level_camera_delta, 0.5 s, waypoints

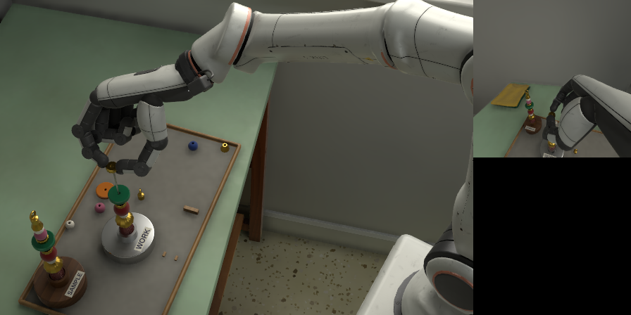R -192 912 651, -29 81 -51, -93 -10 36, 3, tips 25 47 155, 26 81 157, 9 63 92, -14 60 82, -31 58 74. Base. Camera 1144, 0 80 59, 100 0 0

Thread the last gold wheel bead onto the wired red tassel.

R500511500500500500497t501505497i501496498m500500500r500500500l501500500 B500500500
